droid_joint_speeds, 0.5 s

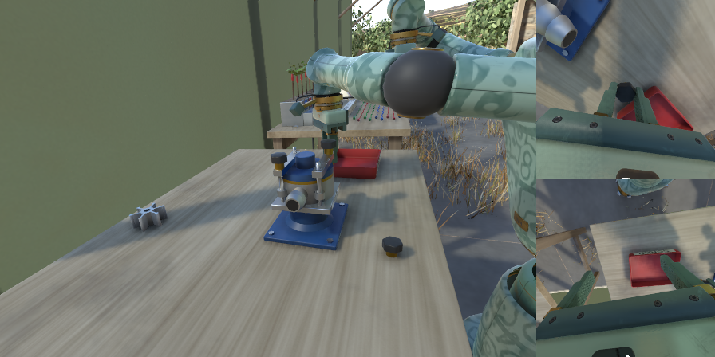R joints 146 58 -93 123 -103 130 -159, 399 -244 214, 0 0 -100, 0 100 0, 110. L joints 116 4 -89 68 -120 116 51, 585 -13 87, -1 -1 -100, 42 -91 0, 29. Torso joints 166. Base. Camera 517 686 309, 30 -88 -36, -95 -28 -11

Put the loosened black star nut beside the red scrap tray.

[0.00, 0.00, 0.00, 0.00, 0.00, 0.00, 0.00, 0.00, -0.20, 0.02, -0.09, 0.06, -0.03, -0.24, -0.77, 0.99, 0.001, 0.000, 0.000, 0.000]
